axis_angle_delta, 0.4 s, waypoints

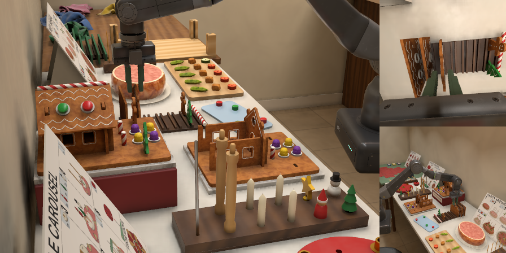R 752 -31 124, 0 -1 -100, -96 -28 0, 20. Base. Camera 562 1266 580, 3 -91 -40, -100 -3 0

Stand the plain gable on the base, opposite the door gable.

position: -0.1 0.0 -1.6; rotation: 0.13 -0.99 -0.01 0.2
base: 0.0 0.0 0.0
